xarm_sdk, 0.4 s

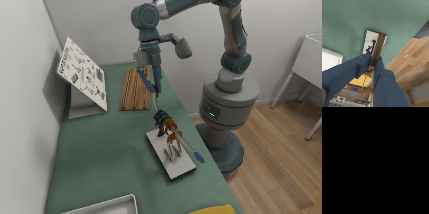R 618 68 246, 3 31 -95, -99 15 2, 11. Camera 923 532 649, -43 -61 -66, -82 57 0
arm.set_servo_cartesian([618.2, 67.7, 245.5, 179.1, 17.8, -99.0])
arm.set_gripper_position(103)

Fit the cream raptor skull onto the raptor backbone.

arm.set_servo_cartesian([610.5, 69.9, 252.7, 187.6, 17.6, -96.4])
arm.set_gripper_position(2)
